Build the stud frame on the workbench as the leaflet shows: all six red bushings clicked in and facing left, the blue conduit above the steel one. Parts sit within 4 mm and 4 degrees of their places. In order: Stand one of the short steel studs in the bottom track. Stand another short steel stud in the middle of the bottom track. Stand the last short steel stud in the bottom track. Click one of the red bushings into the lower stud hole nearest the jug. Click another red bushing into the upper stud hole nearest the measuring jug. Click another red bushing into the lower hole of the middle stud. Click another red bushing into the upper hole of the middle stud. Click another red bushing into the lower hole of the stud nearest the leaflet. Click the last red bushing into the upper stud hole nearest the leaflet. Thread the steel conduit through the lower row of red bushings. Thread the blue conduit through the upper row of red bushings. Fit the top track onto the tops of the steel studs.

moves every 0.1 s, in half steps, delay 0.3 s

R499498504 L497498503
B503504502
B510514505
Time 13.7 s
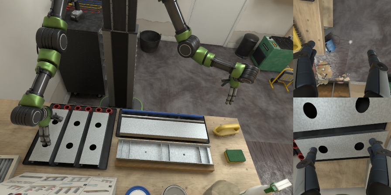C550 R402700359500600500496500400126t500425646i512574647m488574647e407614423 L645690431500600500504500600126t500575645i512426647m488426647e572631461

B520527510
L508504496 B528538514
B532545517
B532546517
R503498503 B529540516
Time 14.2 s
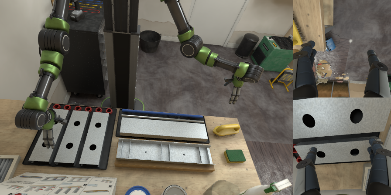C550 R413700351501600500499500400126t500425646i512574647m488574647e419613413 L655689429501600500501500600126t500575645i512426647m488426647e583631456

B521529512
B511515506
hold
hold
hold
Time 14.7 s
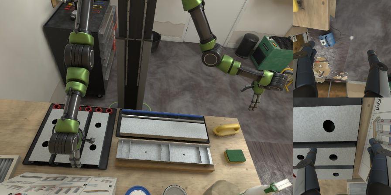C550 R442701333499600501504501400126t500425646i512574647m488574647e441615399 L680691423499600500496500600126t500575645i512426647m488426647e602632449

hold
hold
hold
hold
hold
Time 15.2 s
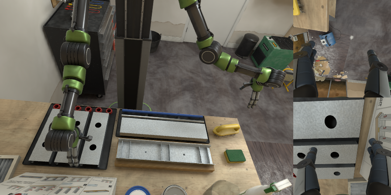C550 R439700335500600500503500400126t500425646i512574647m488574647e441613398 L677690424500600500497500600126t500575645i512426647m488426647e603631449

hold
hold
hold
hold
R498496499497496501500t500501500i500499500m500499500 L499504497496500499500t500499500i500501500m500501500
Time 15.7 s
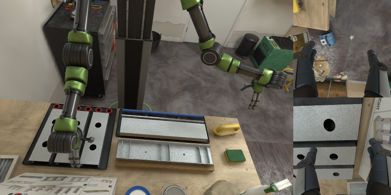C550 R440700335500600500503500400126t500425646i512574647m488574647e441614398 L677690424500600500497500600126t500575645i512426647m488426647e603631449

R482486479485476505500t500509500i500491500m500491500 L489516483474494489500t500491500i500509500m500509500
R461474461471454511500t500512500i500488500m500488500 L473528467449488476500t500488500i500512500m500512500
R445466453460436518500t500511500i500489500m500489500 L454530456430480471500t500489500i500511500m500511500
R434464458454428522500t500504501i500498501m500498501 L438520448419470471500t500495501i500503501m500503501
R430468471453426526500t500521502i500485502m500485502 L419500446418462480500t500479502i500516502m500516502
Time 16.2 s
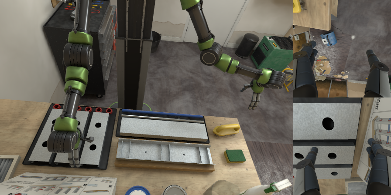C550 R438699332498600494513495401116t500433646i512566647m488566647e441617401 L677692422504599490495510599117t500568646i512434647m488434647e599635452

R426476489451424530500t500504500i500497500m500497500 L407484446419454488500t500495501i500504501m500504501
R418484516455424533500t500522500i500483501m500483501 L394464446421448502500t500478500i500517501m500517501
R412492545460426537500t500491498i500505498m500505498 L381448445425444514500t500509498i500494498m500494498
R405500583470432538500t500491498 L372436442429444528500i500494498m500494498
R401508612476436538500 L364430439435444539500
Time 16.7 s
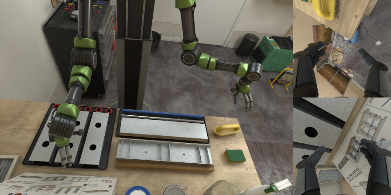C550 R425694325494592462560473425088t500448647i512554648m488554648e440635420 L663693410526580446476559577087t500551648i512447649m488447649e576648465

R399512630482440540500 L361432432442446551500
R402514639483440543500 L362440424449450560500
R410512646484442545500 L361456413458458572500
R422512642485446543500 L364474405468464580500
R448506607489462532500 L366492400479474588500
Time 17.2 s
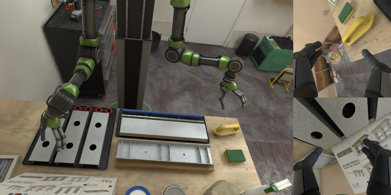C550 R406695344493582444591482463102t500440645i512559647m488559647e438650454 L638680397535560428438572530102t500560646i512441647m488441647e557651474

R472502562 L369506397489480592500
R489500524497492509500 L370514393498486595500
R497500508 L377516397504490591500
L410512424504494567500
L447506458502498541500
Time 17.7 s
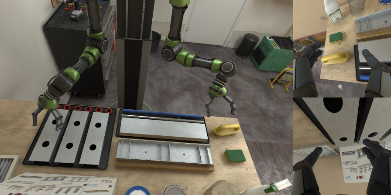C550 R396696363493577436599499488102t500440645i512559647m488559647e443652478 L612678378515564424405530506102t500561646i512441647m488441647e556651474

hold
hold
L497500501
hold
hold
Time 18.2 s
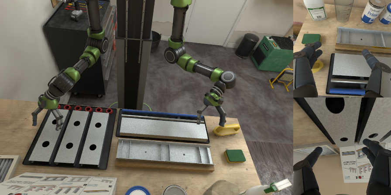C550 R396696363492577436599500488102t500440645i512559647m488559647e443652479 L600679368498567426400500503103t500561646i512441647m488441647e559651470

hold
R496526499
R494550498
R492568497
R495568496498500499500
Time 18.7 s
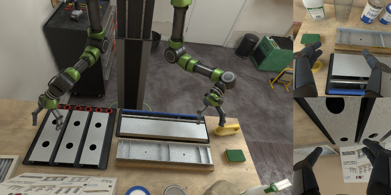C550 R396697362492577436599500488102t500440645i512559647m488559647e443652479 L600680367497567426400500503103t500561646i512441647m488441647e559651470

R497562497
R498554499
R497548501
R499544502
hold
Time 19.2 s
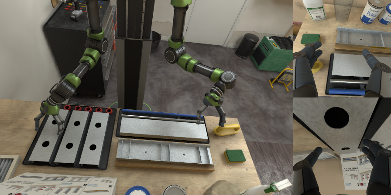C550 R395710362492576436599500488102t500440645i512559647m488559647e442652476 L600680368497567426400500503103t500561646i512441647m488441647e559651470

R499518502
R499506502
hold
hold
Rt500505500i500496500m500496500
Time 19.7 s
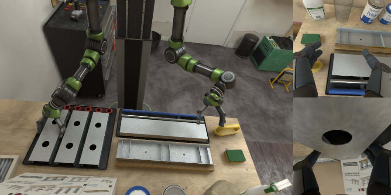C550 R395715362492576436599500488103t500440645i512559647m488559647e442652475 L600680368497567426400500503103t500561646i512441647m488441647e559651470

Rt500512500i500488500m500488500
Rt500512500i500488500m500488500
Rt500503501i500498501m500497501
Rt500518500i500489501m500488501
Rt500538495i500473499m500472499
Rt500548489i500463496m500462496
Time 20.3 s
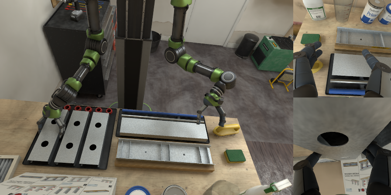C550 R395716362492576436599500488089t500446645i512552647m488554646e442652475 L600680368497567426400500503103t500561646i512441647m488441647e559651470

Ri500462495m500461495
Rt500549486i500457492m500456493
Rt500548486
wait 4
R499494502
R501474503
R501450503
R501430503
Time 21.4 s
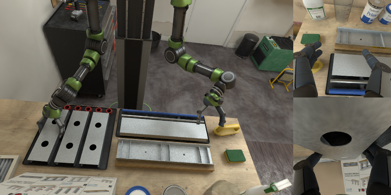C550 R394716362492576436599500488085t500451645i512552647m488554647e442652475 L600680368497567426400500503103t500561646i512441647m488441647e559651470

R499424504
R499442504
hold
R499484502
hold
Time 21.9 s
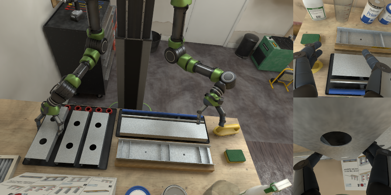C550 R395706362492576436599500488085t500451645i512552647m488554647e442652477 L600680368497567426400500503103t500561646i512441647m488441647e559651470

L499498502
hold
hold
hold
hold
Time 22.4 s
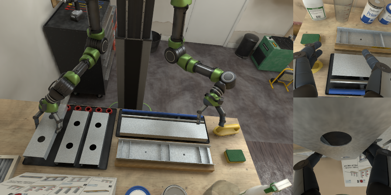C550 R394703362492576436599500488085t500451645i512552647m488554647e442652477 L600679368497567426400500503103t500561646i512441647m488441647e559651470

R499498504
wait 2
R524460492514488514500
R552424478528474529500
R587400465539460539500
R609402460544454543500
R627412458547452542500
R636418457547452542500
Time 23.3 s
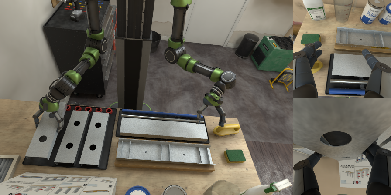C550 R400695359489582444599512499085t500451645i512552647m488554647e441652475 L600679368497567426400500503103t500561646i512441647m488441647e559651470

R642424457547452540500
R646426458547454540500
R649428461547456540500
R651428464547456540500
R652426467545456539500
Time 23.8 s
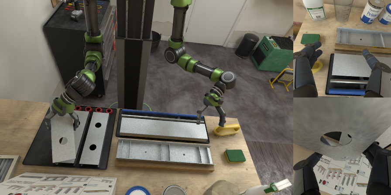C550 R426679351479592467587534536085t500451645i512552647m488554647e443651461 L600680368497567426400500503103t500561646i512441647m488441647e559651470

R651428468545458539500
R652430471545458539500
R654436474545458539500
R655446476547454542500
R653458480547454542500
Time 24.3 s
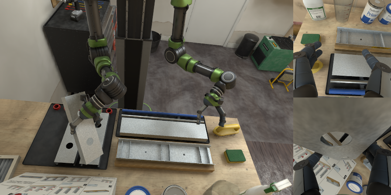C550 R455666345459590487561538570085t500451645i512552647m488554647e455645441 L600680368497567426400500503103t500561646i512441647m488441647e559651470

R647476486547452542500
R637494489547452542500
R617518493547452542500
R594532497545456539500
R559530500532468528500
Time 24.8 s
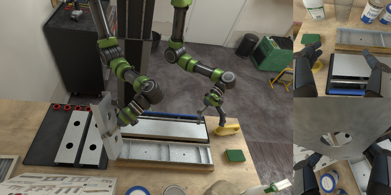C550 R484659341437577498526524594085t500451645i512552647m488554647e474633428 L600680368497567426400500503103t500561646i512441647m488441647e559651470

hold
R509506503
R499500502502498501500
R497498503
hold
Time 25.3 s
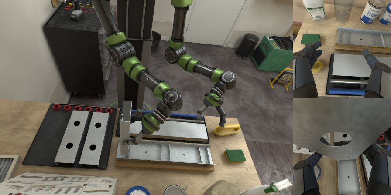C550 R496663340424564499503506600085t500451645i512552647m488554647e483626425 L600680368497567426400500503103t500561646i512441647m488441647e559651470

R499500502
R499512502
R497526501500502500500
R496538501
R496544501
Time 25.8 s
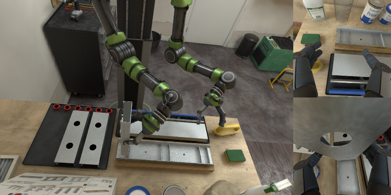C550 R496664340423564499503506600085t500451645i512552647m488554647e483626424 L600680368497567426400499503103t500561646i512441647m488441647e559651470

R497548501
R499546502
R499534504
hold
hold
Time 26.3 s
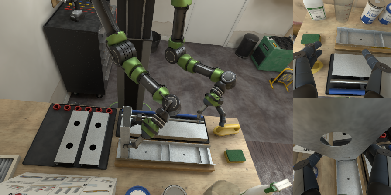C550 R496673339423564500504506600085t500451645i512552647m488554647e484624423 L600680368497567426400500503103t500561646i512441647m488441647e559651470

hold
hold
hold
Rt500537493i500467496m500466496
Rt500513499i500489500m500488500
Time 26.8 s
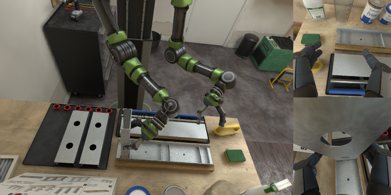C550 R496675340423564499504506600085t500451645i512552647m488554647e485624423 L600680368497567426400500503103t500561646i512441647m488441647e559651470

Rt500499500i500501500m500501500
Rt500498500i500502500m500502500
Rt500497500i500503500m500503500
Rt500497500i500503500m500504500
Rt500486500i500511500m500511500
Rt500488501i500509500m500509500
Rt500492501i500504500m500503500
Rm500498500
L489498502503502499500
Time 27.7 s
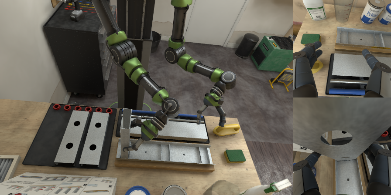C550 R496675340423564500504506600110t500437645i512563647m488565647e484624423 L600680368497567426400500503103t500561646i512441647m488441647e559651470

L447504500509508499500
L394510499517516500500
L352514499523522502500
R501494503 L332514500527526501500
R523476502 L325512502527528501500
R550452503499502497500t500504500i500497500m500496500 L325514504528528499500
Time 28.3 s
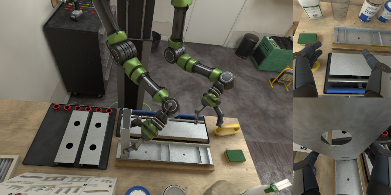C550 R496675340423564500504506600110t500436646i512563647m488563647e484624423 L591681367494571430400499508103t500561646i512441647m488441647e556651472

R570430501494504487500t500511500i500489500m500489500 L327512505528528499500
R574416501487508472500t500511500m500489500 L326514506528528499500
R566402500477510450500t500511500i500489500m500489500 L325512508526528499500
R549390500470512428500t500511500i500489500m500489500 L323512510524528498500
R532380501465512413500t500511500i500489500m500489500 L322512511524528498500
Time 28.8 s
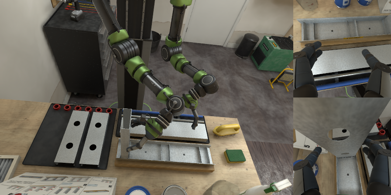C550 R504668340425566499506507600097t500442646i512557647m488556647e489619421 L558684367483583446403497525103t500561646i512441647m488441647e553652473

R511372504463512406500t500511500 L321512515522526497500
R494372506464514404500t500502500i500498500m500498500 L322512518520522497500
R475376510464514404500t500510499i500492499m500492499 L322512518517518495500
R453390513466518405500t500499500i500499500m500499500 L324514517514514496500
R433406517470520405500t500499500 L323516514510510495500
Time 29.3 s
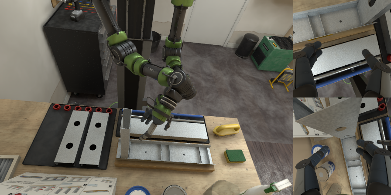C550 R513648339466593487521521596067t500458646i512542647m488542647e481628426 L524687369477590464409493541103t500561646i512441647m488441647e551651467

R412424522474526404500i500502500 L323516508508504496500
R396438525481530404500 L323518497501498496500
R382454528485534404500 L325518479496490499500
R370464531491536406500 L329522461488484498500
R363474534495538405500 L340530443482474498500
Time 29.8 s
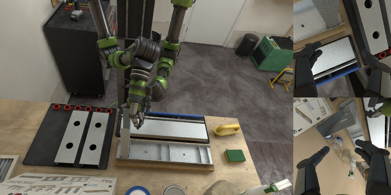C550 R504629340525591467547518586065t500458646i512541647m488540647e464639432 L490690372478594474412493547103t500561646i512441647m488441647e544649458

R360478536499538406500 L355536436478470496500
R359484539502540405500 L396530451482474498500
R361484540504542406500 L440516470
R362486543504542406500
R364484543504542406500
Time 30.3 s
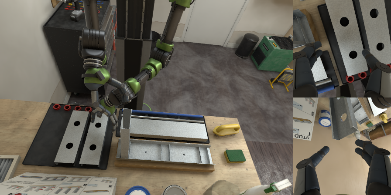C550 R479622345564560452568484571065t500458646i512541647m488541647e444648447 L459696363485592464406499535103t500561646i512441647m488441647e531644448

R366484542505542406500
R366484542505544406500
R366484542505542406500
R366486544504542406500
R365486546501542407500
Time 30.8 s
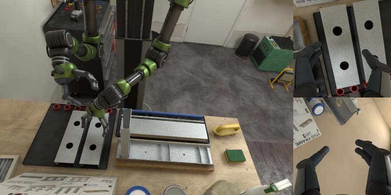C550 R452619353572516433561439551065t500458646i512541647m488541647e439651467 L454698360487591460405500531103t500561646i512441647m488441647e529644447

R371488546500540411500
R407490535500528434500 L504498501
R448492522499516461500
R480496510
hold
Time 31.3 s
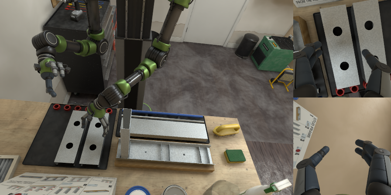C550 R425615360549479415524410537065t500458646i512541647m488541647e444651479 L454698360487591460405500531103t500561646i512441647m488441647e529644447

hold
hold
hold
hold
R505498504 L502498505
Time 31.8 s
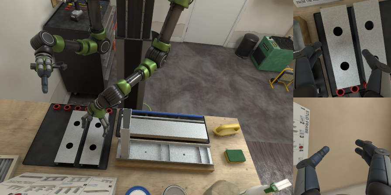C550 R421615361542473413516408536065t500458646i512541647m488541647e445651479 L454698360487591460405500531103t500561646i512441647m488441647e529643447

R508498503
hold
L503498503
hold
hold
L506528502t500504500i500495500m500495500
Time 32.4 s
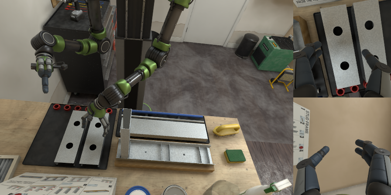C550 R421615362542473413516408536065t500458646i512541647m488541647e445651480 L454698360487591460405500531103t500561646i512441647m488441647e529644447

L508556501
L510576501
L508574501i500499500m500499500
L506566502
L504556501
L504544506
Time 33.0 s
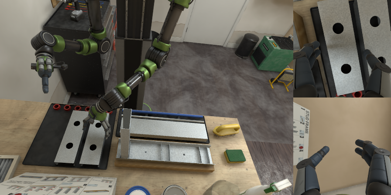C550 R421615362542473413516408536065t500458646i512541647m488541647e445651480 L455707360487591460405500531111t500565646i512437647m488437647e529643446

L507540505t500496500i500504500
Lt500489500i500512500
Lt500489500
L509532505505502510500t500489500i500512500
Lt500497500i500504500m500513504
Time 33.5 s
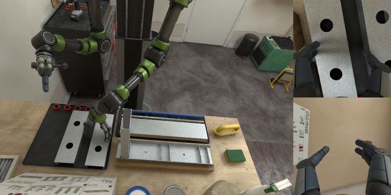C550 R421614363542473413516408536065t500458646i512541647m488541647e445651480 L454711360491590457405505530109t500561646i512441647m488429643e527642445

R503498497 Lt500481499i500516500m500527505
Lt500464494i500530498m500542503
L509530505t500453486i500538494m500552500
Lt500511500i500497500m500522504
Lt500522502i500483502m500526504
